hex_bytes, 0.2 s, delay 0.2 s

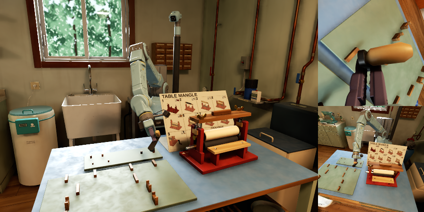R -16 339 800, 34 65 -68, -12 -69 -72, 6. Base. Camera 454, 0 23 97, 100 -1 0

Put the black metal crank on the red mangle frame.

85982D84D7C0823B2DFF5800800800
